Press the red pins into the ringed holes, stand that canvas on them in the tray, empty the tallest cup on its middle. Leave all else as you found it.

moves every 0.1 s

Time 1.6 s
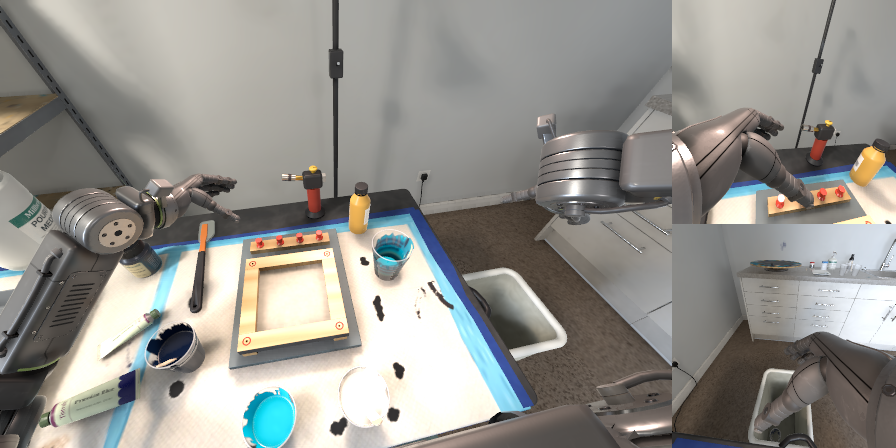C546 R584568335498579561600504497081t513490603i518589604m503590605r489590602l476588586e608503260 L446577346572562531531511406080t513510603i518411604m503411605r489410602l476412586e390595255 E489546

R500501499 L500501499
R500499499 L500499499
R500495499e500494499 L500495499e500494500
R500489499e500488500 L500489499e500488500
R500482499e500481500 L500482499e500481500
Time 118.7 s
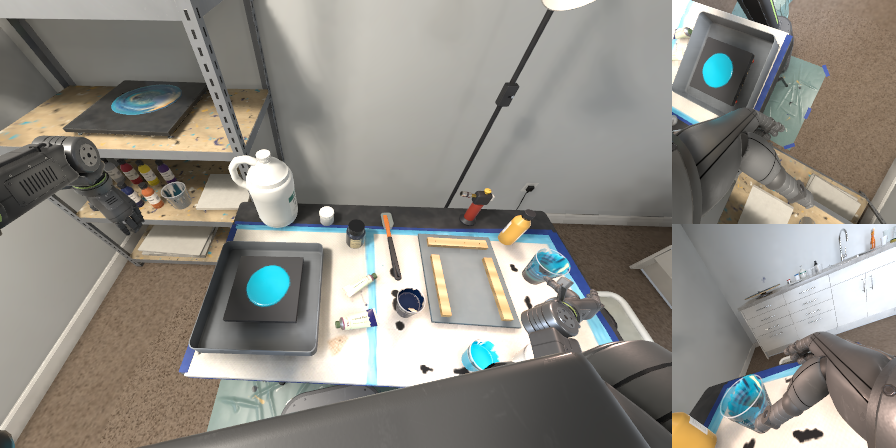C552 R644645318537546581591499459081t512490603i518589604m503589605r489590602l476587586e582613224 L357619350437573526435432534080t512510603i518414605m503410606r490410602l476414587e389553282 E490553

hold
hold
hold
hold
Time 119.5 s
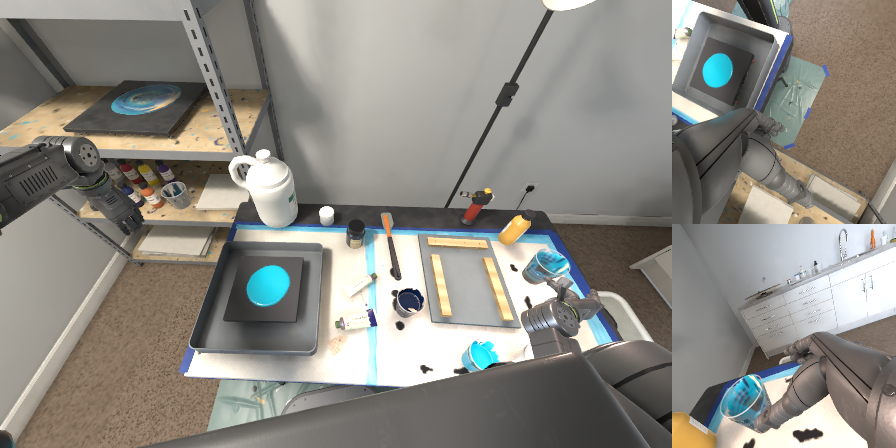C552 R644645318537546581591499459081t512490603i518589604m503589605r489590602l476587586e582613224 L357619350437573526435432534080t512510603i518414605m503410606r490410602l476414587e389553282 E490553

hold
hold
hold
hold
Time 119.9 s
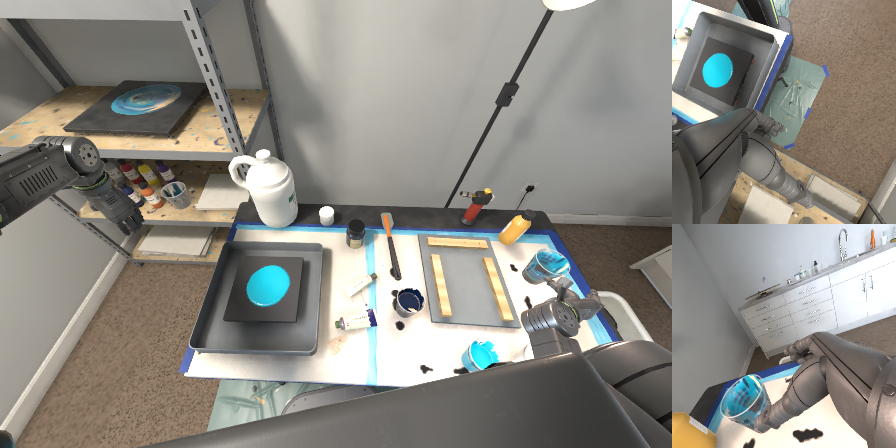C552 R644645318537546581591499459081t512490603i518589604m503589605r489590602l476587586e582613224 L357619350437573526435432534080t512510603i518414605m503410606r490410602l476414587e389553282 E490553

hold
hold
hold
hold
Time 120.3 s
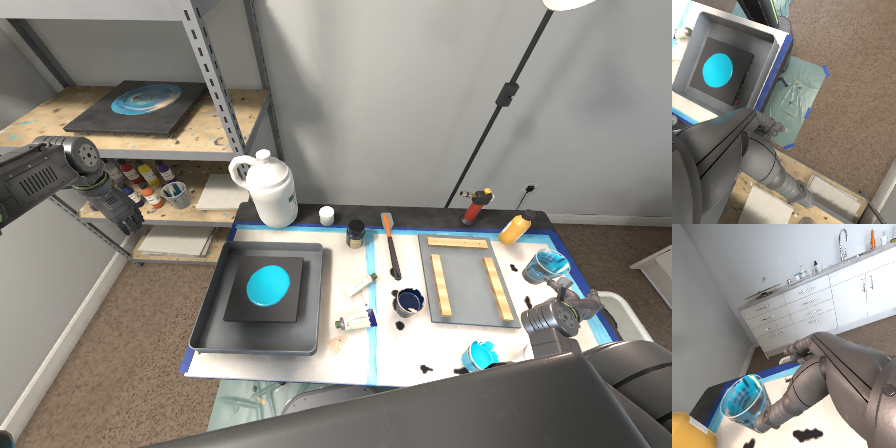C552 R644645318537546581591498459081t512490603i518589604m503589605r489590602l476587586e582613224 L357619350437573526435432534080t512510603i518414605m503410606r490410602l476414587e389553282 E490553

hold
hold
hold
hold
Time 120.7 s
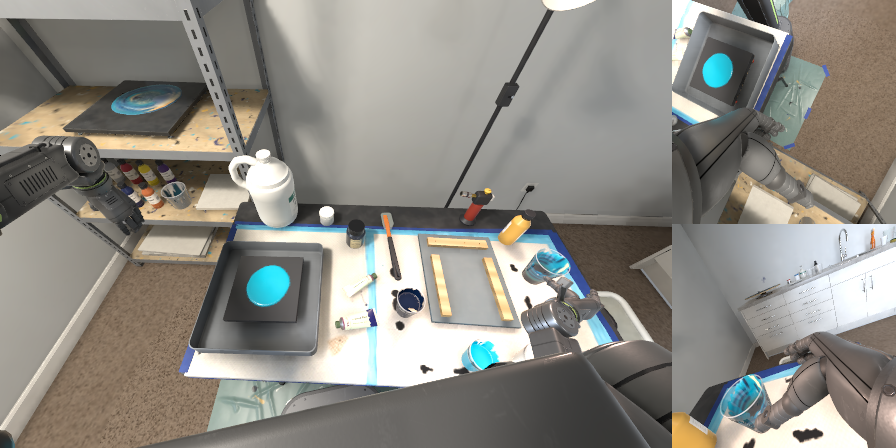C552 R644645318537546581591499459081t512490603i518589604m503589605r489590602l476587586e582613224 L357619350437573526435432534080t512510603i518414605m503410606r490410602l476414587e389553282 E490553

hold
hold
hold
hold
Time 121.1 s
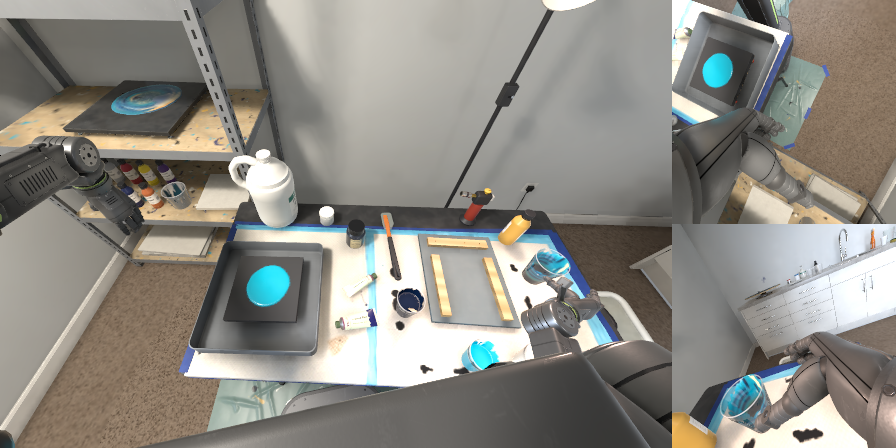C552 R644645318537546581591499459081t512490603i518589604m503589605r489590602l476587586e582613224 L357619350437573526435432534080t512510603i518414605m503410606r490410602l476414587e389553282 E490553

hold
hold
hold
hold
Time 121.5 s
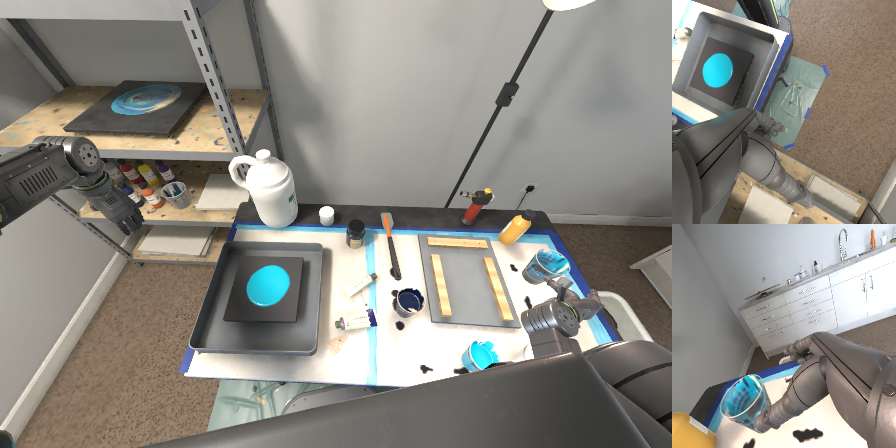C552 R644645318537546581591499459081t512490603i518589604m503589605r489590602l476587586e582613224 L357619350437573526435432534080t512510603i518414605m503410606r490410602l476414587e389553282 E490553

hold
hold
hold
hold
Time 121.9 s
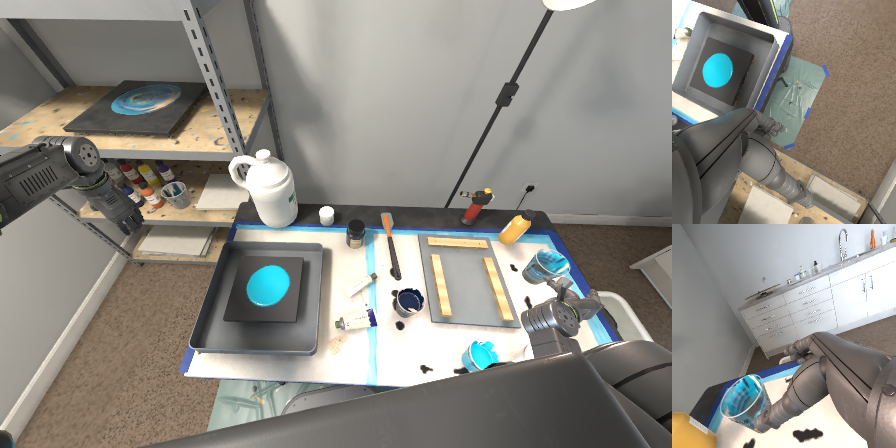C552 R644645318537546581591499459081t512490603i518589604m503589605r489590602l476587586e582613224 L357619350437573526435432534080t512510603i518414605m503410606r490410602l476414587e389553282 E490553

hold
hold
hold
hold
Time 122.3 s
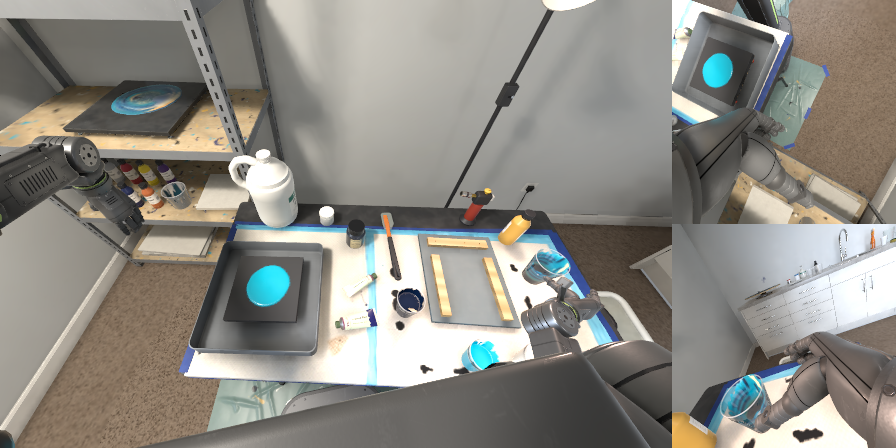C552 R644645318537546581591499459081t512490603i518589604m503589605r489590602l476587586e582613224 L357619350437573526435432534080t512510603i518414605m503410606r490410602l476414587e389553282 E490553

hold
hold
hold
hold
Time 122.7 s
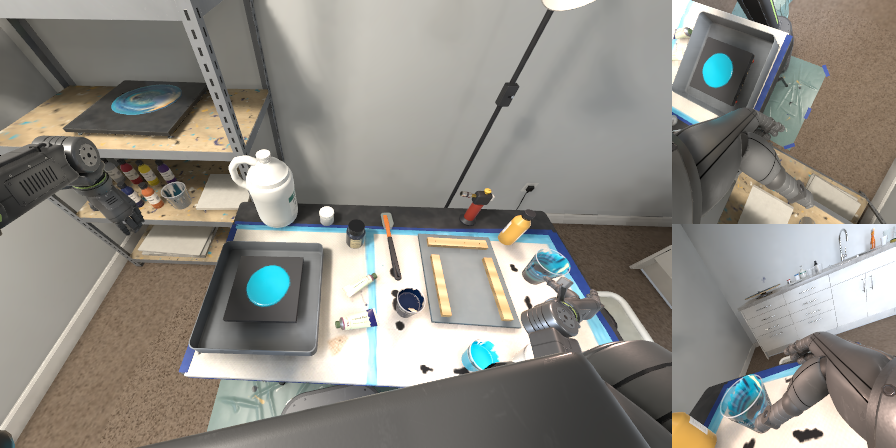C552 R644645318537546581591498459081t512490603i518589604m503589605r489590602l476587586e582613224 L357619350437573526435432534080t512510603i518414605m503410606r490410602l476414587e389553282 E490553

hold
hold
hold
hold
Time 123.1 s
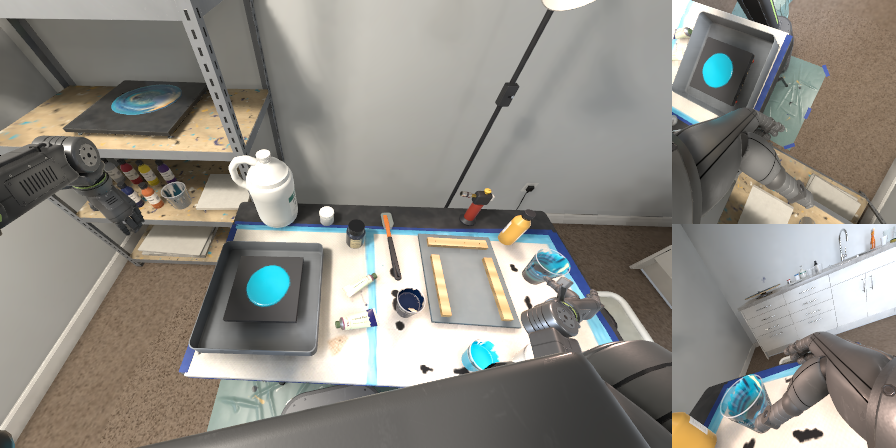C552 R644645318537546581591498459081t512490603i518589604m503589605r489590602l476587586e582613224 L357619350437573526435432534080t512510603i518414605m503410606r490410602l476414587e389553282 E490553

hold
hold
hold
hold
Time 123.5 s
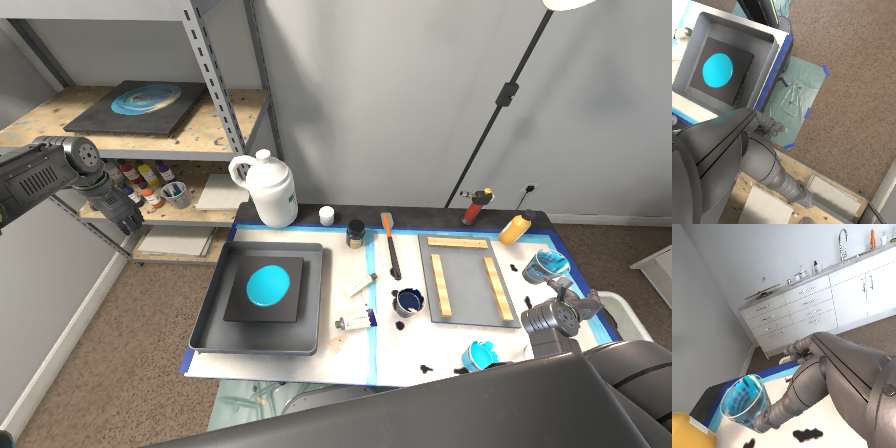C552 R644645318537546581591498459081t512490603i518589604m503589605r489590602l476587586e582613224 L357619350437573526435432534080t512510603i518414605m503410606r490410602l476414587e389553282 E490553

hold
hold
hold
hold
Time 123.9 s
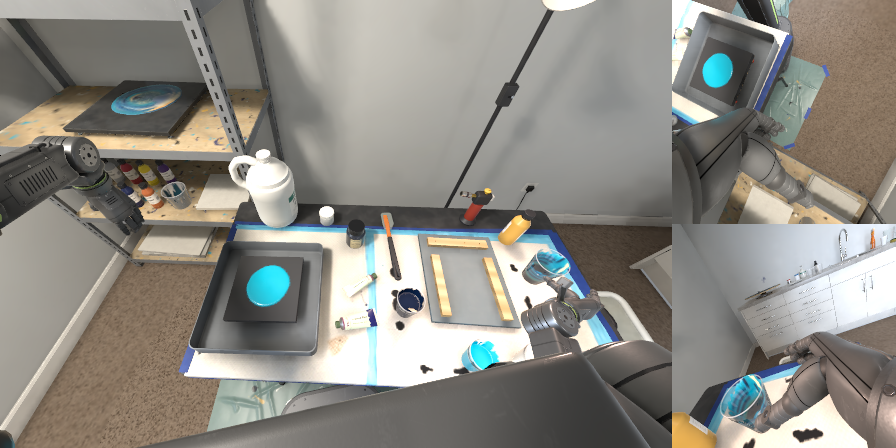C552 R644645318537546581591499459081t512490603i518589604m503589605r489590602l476587586e582613224 L357619350437573526435432534080t512510603i518414605m503410606r490410602l476414587e389553282 E490553

hold
hold
hold
hold
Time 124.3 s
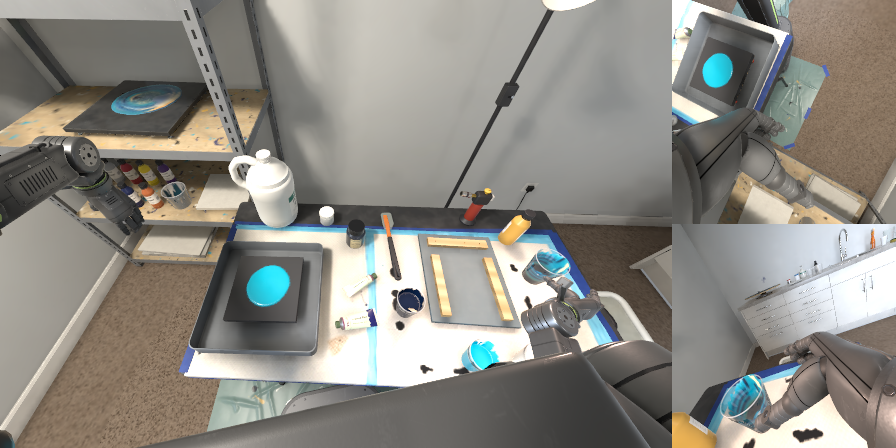C552 R644645318537546581591499459081t512490603i518589604m503589605r489590602l476587586e582613224 L357619350437573526435432534080t512510603i518414605m503410606r490410602l476414587e389553282 E490553

hold
hold
hold
hold
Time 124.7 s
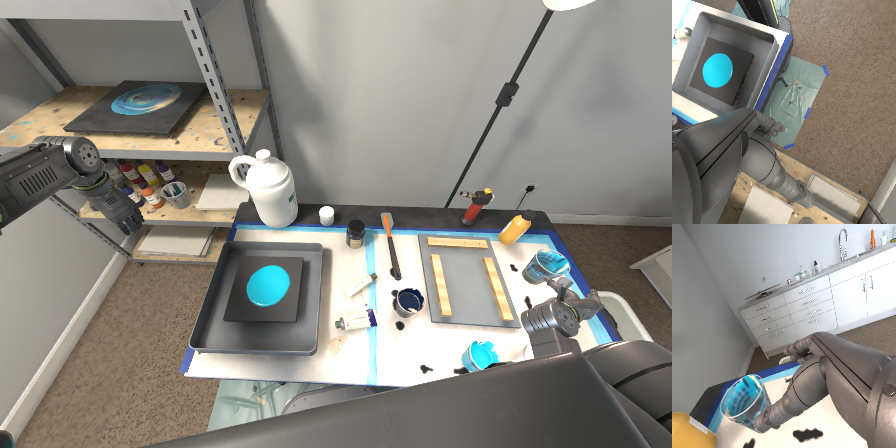C552 R644645318537546581591498459081t512490603i518589604m503589605r489590602l476587586e582613224 L357619350437573526435432534080t512510603i518414605m503410606r490410602l476414587e389553282 E490553

hold
hold
hold
hold
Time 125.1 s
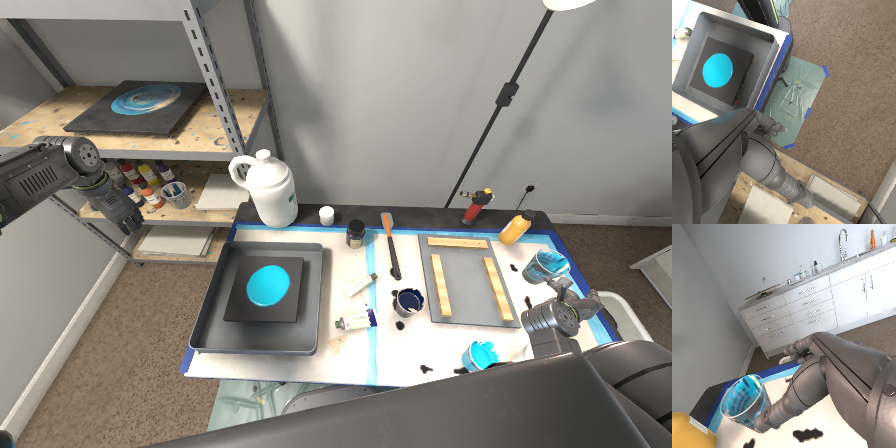C552 R644645318537546581591498459081t512490603i518589604m503589605r489590602l476587586e582613224 L357619350437573526435432534080t512510603i518414605m503410606r490410602l476414587e389553282 E490553

done
